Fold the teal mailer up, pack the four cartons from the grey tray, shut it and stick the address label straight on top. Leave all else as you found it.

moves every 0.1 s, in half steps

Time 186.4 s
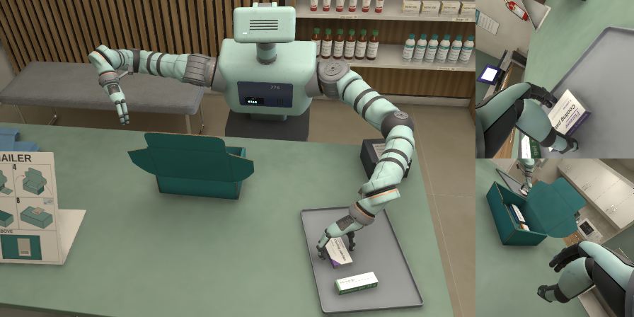C543 R399715529509597476535475410035t513515604i518563605m504563605e390714623 L552743416504598483598500522066t512500604i518422606m503421605e604703493

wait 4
L503496503
hold
hold
hold
Lt500495500i500504500m500505500
hold
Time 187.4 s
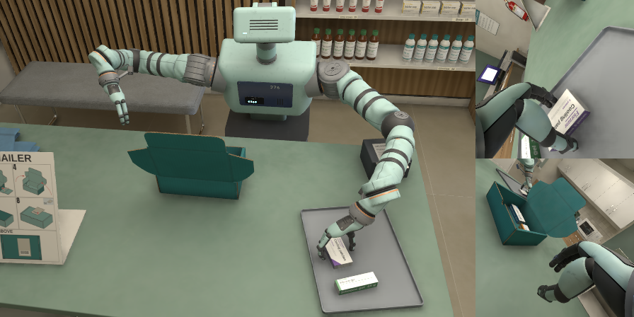C543 R399715529509597476535475410035t513515604i518563605m504563605e390714623 L553743416504598483598500522065t512500604i518422606m503422605e604703493

Lt500495500i500504500m500505500
Lt500495500i500504500m500505500
Lt500495500i500504500m500505500
Lt500495500i500504500m500505500
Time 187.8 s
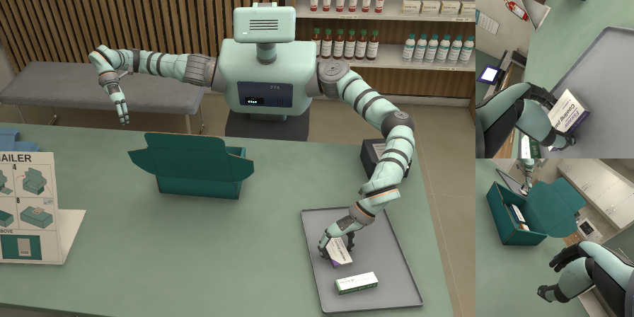C543 R399715529509597476535475410035t513515604i518563605m504563605e390714623 L553743416504598483598500522052t512493604i518428605m503429605e604703493

Lt500495500i500505500m500505500
Lt500496500i500505500m500505500
Lt500501500i500505500m500499500
Lt500497500i500501500m500501500
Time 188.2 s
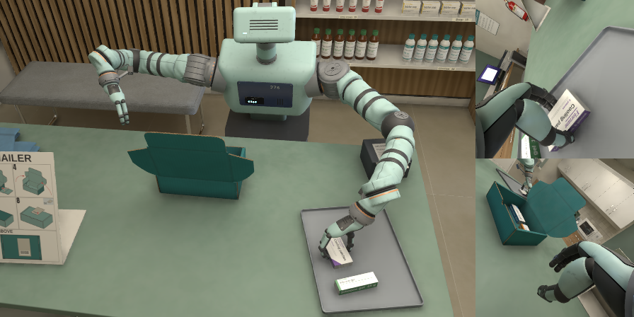C543 R399715529509597476535475410035t513515604i518563605m504563605e390714623 L553743416504598483598500522047t513492605i518432606m503432605e604703493

Lt501489499i500504499m500503499
Lt501482498i499508499m500505499
L501478504t501482498i499510499m500506499e495486494
L501442504t501482498i499511499m500507499e493468498
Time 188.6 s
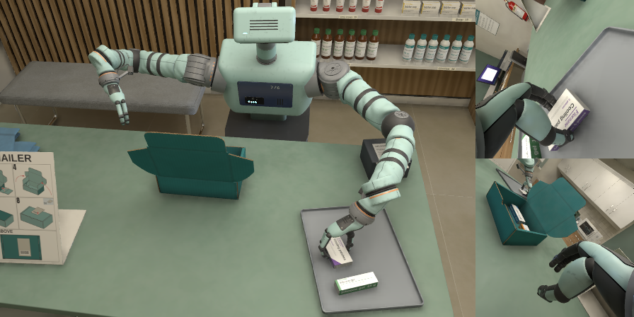C543 R399715529509597476535475410035t513515604i518563605m504563605e390714623 L553742416504598483598500522045t513490604i518432605m503432605e604701493

L498414513500498500500i500512499
L492402532500496500500
L482418560501490499500
L471446592501486499500
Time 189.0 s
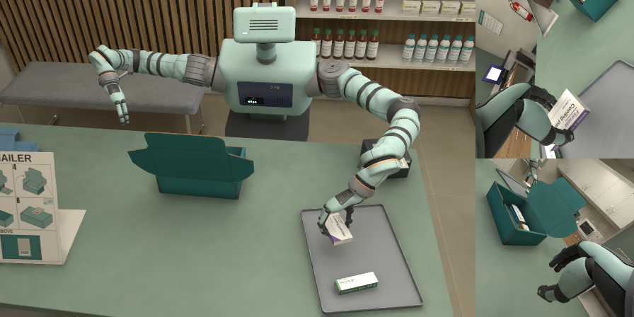C543 R398715529509597476535475410035t513515604i518563605m504563605e390714623 L550723423505598483597500526045t513490605i518433606m503432605e608692496

L464468612501482499500
L463476619503480500500e541458538
L461480620504482499500
L460480619504482499500
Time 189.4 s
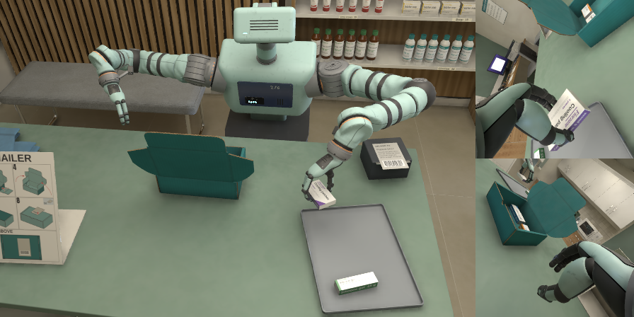C543 R399715529509597476535475410035t513515604i518563605m504563605e390714623 L543718445508598484592498538045t513490605i518433606m503432605e619683506

L450482614506480500500
L438484609506476500500
L424488600504474499500
L410494588503472497500
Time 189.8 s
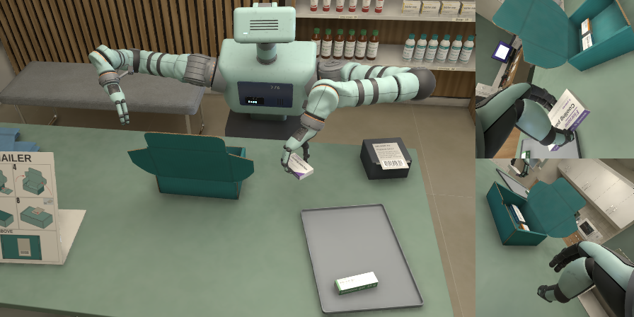C543 R399715529509597476535475410035t513515604i518563605m504563605e390714623 L528715472512599489583496555045t513490605i518433606m503432605e615674506

L403496578506468497500
L397498571506464497500
L394498562504456499500
L392498551503450497500e343430509
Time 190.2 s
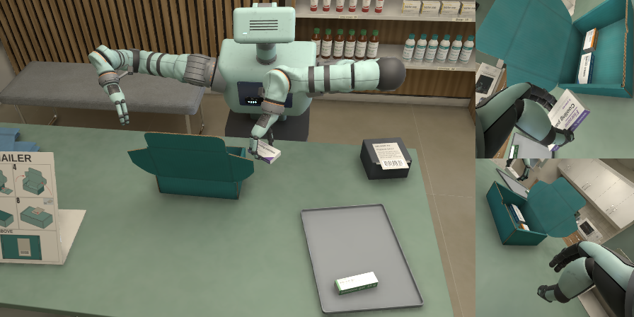C543 R398715529509597476535475410035t513515604i518563605m504563605e390714623 L506715487517598496564492576045t513490605i518433606m503432605e588661500

L394498541504446496500t500483497
L395500534506444497500
L408506527504450499500
L431516523501462499500
